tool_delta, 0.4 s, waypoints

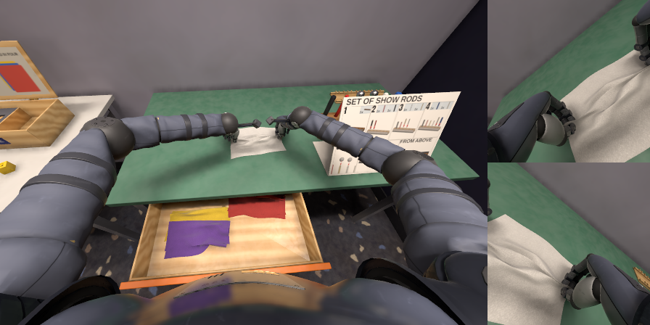R 166 554 558, -3 100 2, -10 -3 100, 1, tips 16 38 124, 21 54 126, 4 54 125, -12 49 122, -27 51 109. L -41 554 528, 3 100 3, 8 3 -100, 0, tips 16 -42 123, 20 -55 125, 4 -55 125, -12 -51 122, -28 -53 109. Base. Head -3 54. Camera 1380, 0 81 58, 100 0 0

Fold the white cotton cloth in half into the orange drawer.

R502499482500500500499t502520492i499486495m500493498r500498500l500498500 L502498482t501485494i500511496m500505498r500501500l500501500 B500500500
